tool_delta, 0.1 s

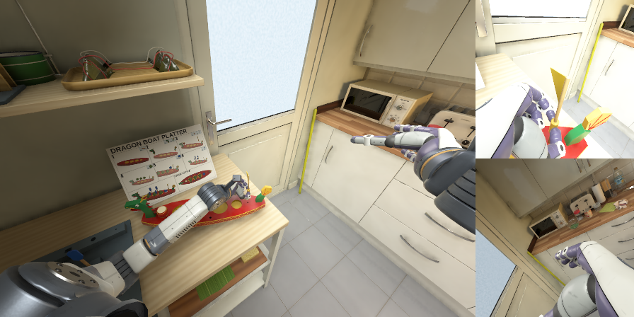R 299 185 316, -29 33 90, 95 -1 31, 96, tips 15 -12 123, 21 106 124, 4 106 125, -13 107 122, -28 104 102. L 51 568 492, 72 69 9, 12 1 -99, 2, tips 17 -34 106, 19 -57 108, 6 -44 67, -10 -42 59, -21 -41 54. Base. Head 24 38. Camera 673, 0 62 79, 100 0 0

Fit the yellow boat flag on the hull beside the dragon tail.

R500500500 L497502502500498496498t500499499i500503498m500500499r500500500l500500499 B500500500
